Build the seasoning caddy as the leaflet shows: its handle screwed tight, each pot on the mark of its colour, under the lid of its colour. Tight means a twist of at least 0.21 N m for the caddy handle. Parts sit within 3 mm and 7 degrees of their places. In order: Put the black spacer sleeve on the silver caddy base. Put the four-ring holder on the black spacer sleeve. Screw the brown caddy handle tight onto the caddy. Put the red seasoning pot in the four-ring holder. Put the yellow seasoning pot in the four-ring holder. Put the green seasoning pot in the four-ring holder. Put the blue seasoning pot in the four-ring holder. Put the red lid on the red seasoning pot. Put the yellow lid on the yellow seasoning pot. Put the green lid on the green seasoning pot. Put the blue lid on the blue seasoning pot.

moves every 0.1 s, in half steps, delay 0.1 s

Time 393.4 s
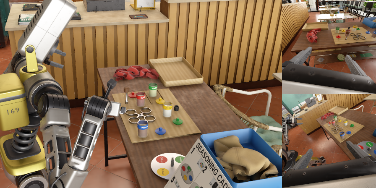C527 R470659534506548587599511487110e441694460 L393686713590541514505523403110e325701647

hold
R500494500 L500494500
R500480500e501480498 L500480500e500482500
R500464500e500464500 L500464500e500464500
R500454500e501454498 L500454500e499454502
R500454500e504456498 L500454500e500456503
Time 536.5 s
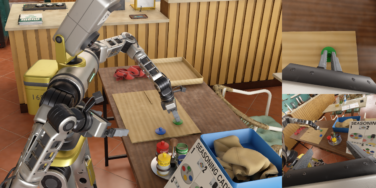C527 R479646484555548568573512433110e412681441 L549730630542591500500500400013e481644673

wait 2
L500492500
L500478497
L498456486500504500500e498480503
L498440473500508500500
L498426455500510500500
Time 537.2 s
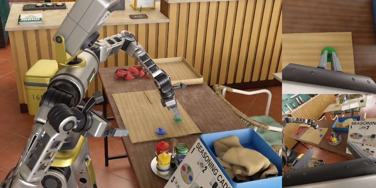C527 R479646484555548568573512433110e412681441 L549722627542591499497500400013e480641674

L495418439500514500500
L492414430500518500500
L493418425500520500500
L494432418500520500500
L493448410500520500500
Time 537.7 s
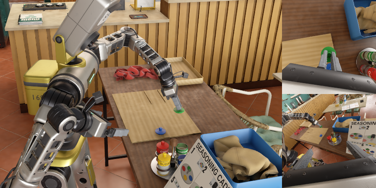C527 R479646484555548568573511433110e412681441 L547700608542591492481500402013e485635671

L491470399500520500500e559480455
L489486392500520500500e566482443
L490496387500520500500e568490434
L490502387500518500500e566496427
L489514392500518500500e561504421
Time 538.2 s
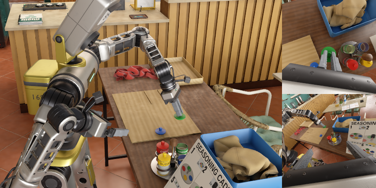C527 R479646484555548568573512433110e412681442 L544696579540591485463501407013e503632655

L490528400500520500500e551512423
L492538417498518499500
L493544438497512500500
L496536463497508500500
L498524483500504500500
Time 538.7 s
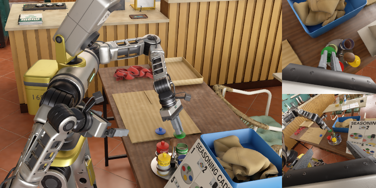C527 R479646484555548568573512433110e412681441 L543706559537591480451500413013e513637639

L499510494
hold
L500500500
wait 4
L506502492
L513504487
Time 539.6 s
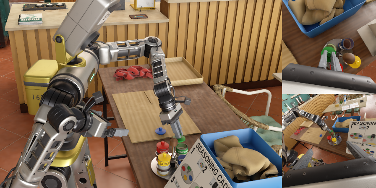C527 R479646484555548568573511433110e412681441 L543707558537591480451500413013e513638637

L514512483
L514518483
L509522489
L502522497
L500518500
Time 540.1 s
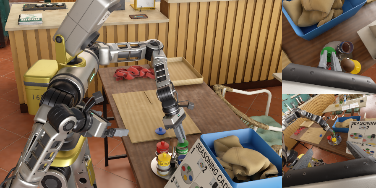C527 R479646484555548568573512433110e412681441 L546711554537591480451501413013e515640633

L500512500
L500508500
L500506500
hold
hold
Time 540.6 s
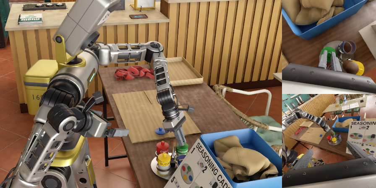C527 R479646484555548568573512433110e412681441 L546714554537591479451500413013e515642633

hold
hold
hold
L500500500499500502514
L500500500499500502512
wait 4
L499490502
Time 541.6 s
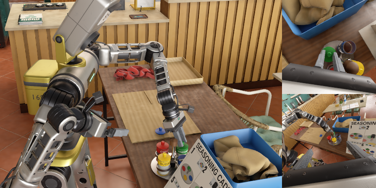C527 R479646484555548568573512433110e412681441 L546714554536591479451500413025e515642633

L499476504500500500504
L493454518
L487438536
L478436559
L471446582501502498500
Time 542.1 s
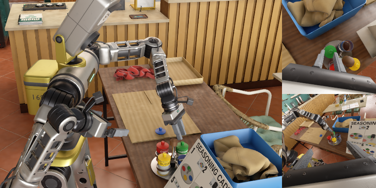C527 R479646484555548568573512433110e412681442 L544703560537591479451500413029e511635643

L466466598e438476597
L461488607500500500504
L461516607
L463540601
L466566591
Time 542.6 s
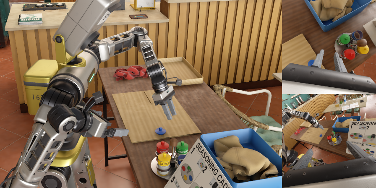C527 R479646484555548568573512433110e412681442 L534699587537590479450500413033e490635668

L471580582
L475580567
L480572553
L488552534
L493530518
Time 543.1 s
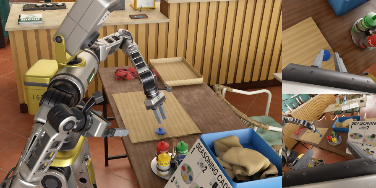C527 R479646484555548568573512433110e412681442 L527719605537590479450500413033e476641676

L497514508
hold
hold
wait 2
L500508500
L500520500
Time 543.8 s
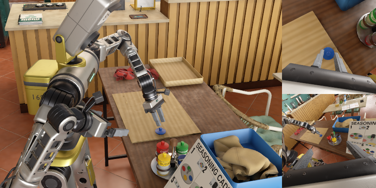C527 R479646484555548568573512433110e412681442 L526722607537590479450500413033e476642676

L500534500502502501500
L500540500
L500530500500500500500
L500516500
L500506500
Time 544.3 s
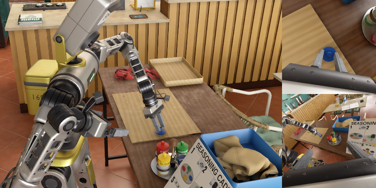C527 R479646484555548568573512433110e412681442 L526730607536591479450500414033e478645675

L500502500
hold
L500500500500500500467
hold
hold
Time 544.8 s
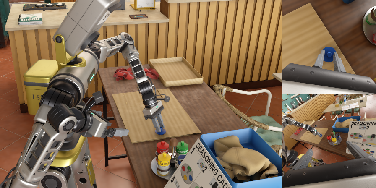C527 R479646484555548568573511433110e412681442 L526730607537591479450500414014e479645675

hold
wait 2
L500490500
L500476497
L504452488500502500500
L509430476500504500500e504472501
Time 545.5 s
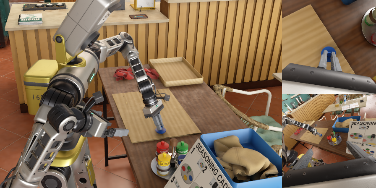C527 R479646485555548568573512433110e412681442 L526727606536591479450500414013e477643675

L511412463500506500500
L516402451500508500500
L519400444500510500500
L520404437500510500500
L523422426500510500500
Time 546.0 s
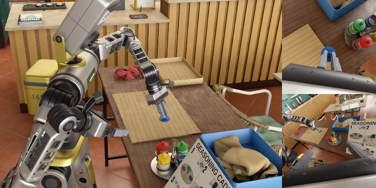C527 R479646485555548568573512433110e412681442 L530702594535591477444500417013e485634671

L529444416500510500500e573462438
L534468402499510502500
L538486392500510500500
L538496385498510499500
L538500385498510499500
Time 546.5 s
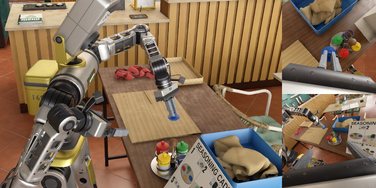C527 R479646484555548568573511433110e412681441 L539691569532591474436500423013e506628649

L537504386498508499500
L536508391498508499500e543504398
L531524410498508499500
L522542433498506499500
L514558463498504499500
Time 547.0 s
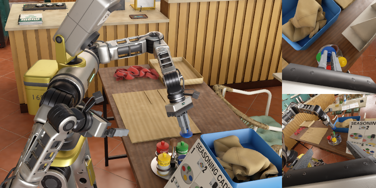C527 R479646484555548568573512433110e412681441 L548694541530591471430500428013e517631624

L508562483
L504550498
L502530501
L500514503
hold
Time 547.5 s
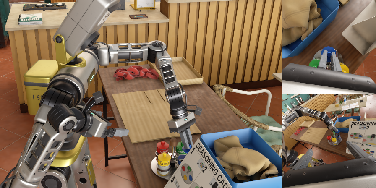C527 R479646484555548568573512433110e412681441 L549706537530591470429500429013e518637621

hold
L500500500
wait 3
L494502495
L486506489502500501500
L481514485
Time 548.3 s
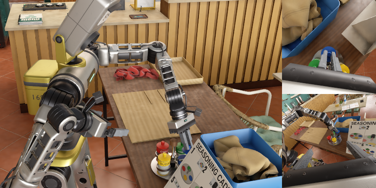C527 R479646485555548568573512433110e412681441 L548707536530591470429500429013e518638620

L483522486500500503500
L489524491500500503500
L497522498
L500518500
L500514500
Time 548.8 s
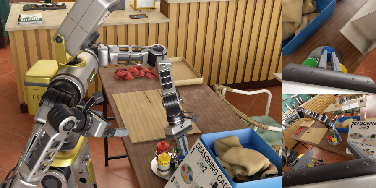C527 R479646484555548568573512433110e412681441 L546712534528591471429499429013e518641618

L500510500
L500506500
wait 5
L500502500500500500515
L500502500500500500512
hold
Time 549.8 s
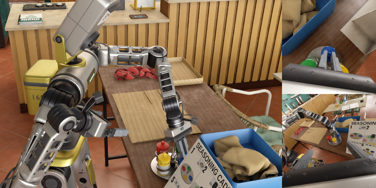C527 R479646484555548568573511433110e412681441 L546714534528591471429499429013e518642618

hold
hold
hold
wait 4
L498490499
L498478499
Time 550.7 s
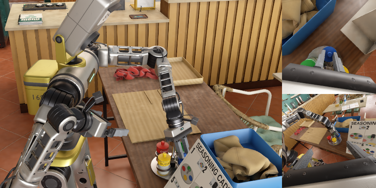C527 R479646484555548568573512433110e412681441 L545714534528591471429499429025e518641618

L498458503e501470506
L491442508500500500519
L475428518
L462422529502500501528
L454424535
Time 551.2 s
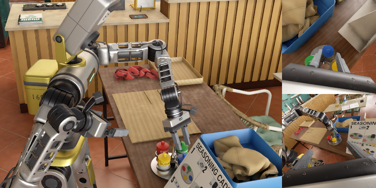C527 R479646484555548568573512433110e412681442 L541700537528591471429499429059e517631624

L450434537
L461450530500500500500
L474468520
L488486508
L496498502500500500506
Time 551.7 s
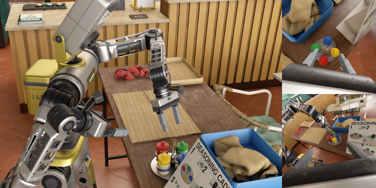C527 R479646485555548568573512433110e412681442 L532686544529591471429499429068e514625632

hold
L500500500502500501496
hold
hold
hold
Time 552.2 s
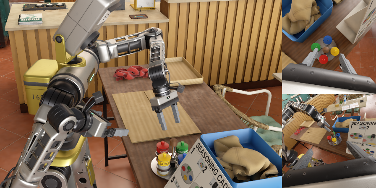C527 R479646484555548568573512433110e412681442 L531685544528592471429500429070e514625631

hold
hold
hold
hold
hold
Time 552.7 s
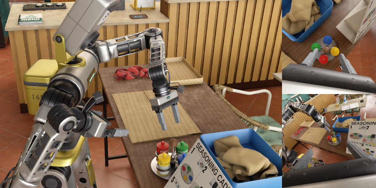C527 R479646484555548568573512433110e412681442 L531685544528592471429500429070e514625631

hold
hold
hold
hold
hold
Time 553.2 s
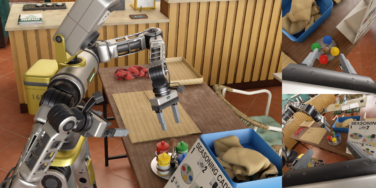C527 R479646484555548568573512433110e412681442 L531685544528592471429500429070e514625631

done
